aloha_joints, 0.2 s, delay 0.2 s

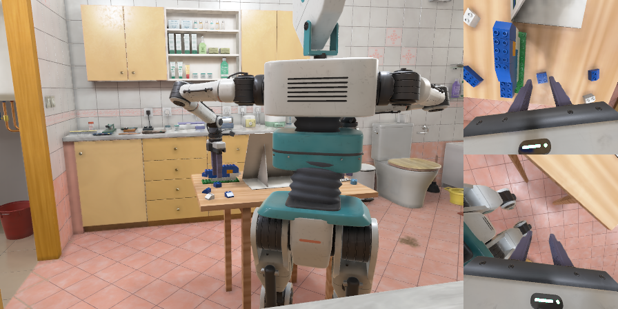R joints 82 33 -99 137 -104 86 49, 259 -101 145, 0 0 -100, 83 -56 0, 46. L joints 89 73 -116 86 93 -62 -35, 428 490 64, 2 -2 -100, -73 -68 0, 46. Torso joints 386. Base. Camera -1065 -57 475, 94 29 -19, 30 -95 -1
[1.549, 1.276, -2.024, 1.498, 1.615, -1.075, -0.608, 0.36, 1.437, 0.579, -1.730, 2.394, -1.818, 1.497, 0.851, 0.36, 0.386, 0.000, 0.000, 0.000]

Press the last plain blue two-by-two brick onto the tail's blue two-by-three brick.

[1.519, 1.244, -2.033, 1.476, 1.601, -1.062, -0.561, 0.36, 1.437, 0.579, -1.730, 2.394, -1.819, 1.497, 0.851, 0.36, 0.386, 0.000, 0.000, 0.000]
